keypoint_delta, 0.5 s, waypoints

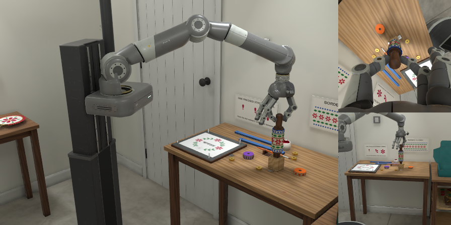R 486 590 1587, 0 100 0, -100 0 -10, 24, tips 0 -25 175, 30 95 177, 0 23 177, -30 95 177. Base. Camera 853, -1 33 94, 100 3 0

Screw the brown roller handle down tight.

R500500502509499502492500501t500496500i500500500m500504501r500500500 B500500500
